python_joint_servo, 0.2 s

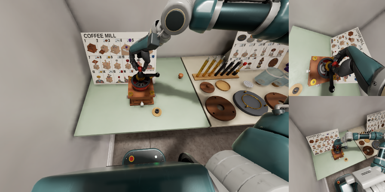R joints 121 46 -106 117 107 -51 10, 456 -11 232, -1 0 -100, 50 86 0, 14, tips 15 31 124, 24 59 125, 6 60 125, -10 43 56, -22 42 51. Torso joints 570. Base. Camera 123 -8 518, 54 -4 -84, -7 -100 0
arm.servo_j([2.120, 0.800, -1.846, 2.040, 1.873, -0.885, 0.172])
arm.gripper.move(0.014)
arm.move_thumb(0.015, 0.031, 0.124)
arm.move_index(0.024, 0.059, 0.125)
arm.move_middle(0.006, 0.060, 0.125)
arm.move_ring(-0.010, 0.043, 0.056)
arm.move_little(-0.022, 0.042, 0.051)
torso.move(0.570)
base.move(0.000, 0.000, 0.000)

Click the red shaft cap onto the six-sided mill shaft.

arm.servo_j([2.118, 0.799, -1.849, 2.049, 1.862, -0.878, 0.183])
arm.gripper.move(0.000)
arm.move_thumb(0.016, 0.044, 0.120)
arm.move_index(0.023, 0.053, 0.123)
arm.move_middle(0.006, 0.054, 0.122)
arm.move_ring(-0.011, 0.043, 0.056)
arm.move_little(-0.021, 0.041, 0.052)
